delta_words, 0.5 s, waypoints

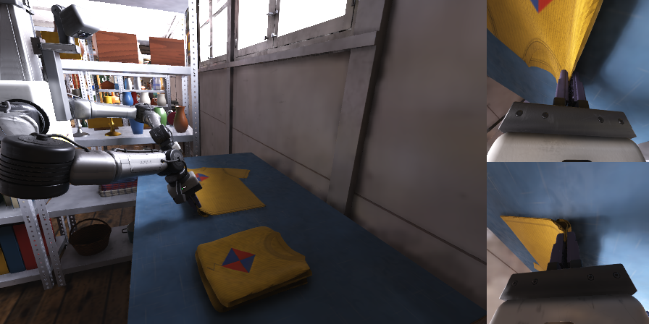R -147 390 715, 42 89 17, -83 45 -33, 4. L -305 390 1114, 42 89 16, -83 45 -33, 5. Base. Camera 437, 1 31 95, 100 -3 0

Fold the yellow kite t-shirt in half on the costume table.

R left 16 down 9 near 6 tipaway 1 tipright 3 close 4 L left 15 down 8 near 6 tipaway 1 tipright 3 close 5
